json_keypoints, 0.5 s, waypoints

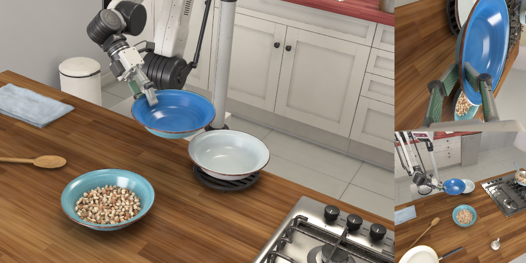R 387 210 156, 13 75 -64, 12 63 76, 6. Base. Camera 1388 941 834, -74 -43 -52, -53 84 6
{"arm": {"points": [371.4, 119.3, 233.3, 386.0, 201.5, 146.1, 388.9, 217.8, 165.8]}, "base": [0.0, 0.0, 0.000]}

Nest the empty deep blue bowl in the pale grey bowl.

{"arm": {"points": [326.5, 238.3, 229.4, 341.2, 324.4, 146.5, 343.4, 336.7, 162.1]}, "base": [0.0, 0.2, 0.000]}
